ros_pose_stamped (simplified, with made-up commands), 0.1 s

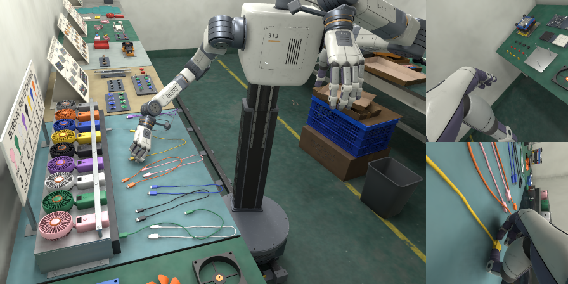R 197 -563 1, 23 -57 -79, 93 36 1, 9, tips 17 28 107, 18 62 108, 6 43 74, -10 40 66, -21 39 60. L 607 -14 497, 0 0 -100, -100 0 0, 96, tips 15 12 123, 21 -106 124, 4 -106 125, -13 -107 122, -28 -104 102. Base. Camera 1285 -321 791, -84 6 -54, 4 100 5
right_pose: {position: {x: 0.1972, y: -0.5634, z: 0.0011}, orientation: {x: 0.537, y: 0.778, z: -0.181, w: 0.270}}
right_gripper: {position: 0.0093}
right_thumb: {thumb_x: 0.0169, thumb_y: 0.0282, thumb_z: 0.1068}
right_index: {index_x: 0.0179, index_y: 0.0618, index_z: 0.1084}
right_middle: {middle_x: 0.0061, middle_y: 0.0431, middle_z: 0.0743}
right_ring: {ring_x: -0.0098, ring_y: 0.0401, ring_z: 0.0659}
right_little: {little_x: -0.0215, little_y: 0.0391, little_z: 0.0601}
left_pose: {position: {x: 0.6073, y: -0.0137, z: 0.4974}, orientation: {x: 0.707, y: -0.707, z: 0.000, w: 0.001}}
left_gripper: {position: 0.0960}
left_thumb: {thumb_x: 0.0151, thumb_y: 0.0120, thumb_z: 0.1231}
left_index: {index_x: 0.0211, index_y: -0.1057, index_z: 0.1242}
left_middle: {middle_x: 0.0040, middle_y: -0.1062, middle_z: 0.1253}
left_ring: {ring_x: -0.0125, ring_y: -0.1069, ring_z: 0.1216}
left_little: {little_x: -0.0281, little_y: -0.1044, little_z: 0.1022}
base: {forward: 0.0000, left: 0.0000, turn_left: 0.000}

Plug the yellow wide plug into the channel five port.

right_pose: {position: {x: 0.1930, y: -0.5653, z: -0.0039}, orientation: {x: 0.537, y: 0.779, z: -0.183, w: 0.266}}
right_gripper: {position: 0.0000}
right_thumb: {thumb_x: 0.0179, thumb_y: 0.0402, thumb_z: 0.1018}
right_index: {index_x: 0.0199, index_y: 0.0509, index_z: 0.1024}
right_middle: {middle_x: 0.0061, middle_y: 0.0431, middle_z: 0.0713}
right_ring: {ring_x: -0.0098, ring_y: 0.0401, ring_z: 0.0629}
right_little: {little_x: -0.0204, little_y: 0.0391, little_z: 0.0571}
left_pose: {position: {x: 0.6069, y: -0.0155, z: 0.4974}, orientation: {x: 0.707, y: -0.707, z: 0.000, w: 0.000}}
base: {forward: -0.0001, left: 0.0000, turn_left: 0.000}
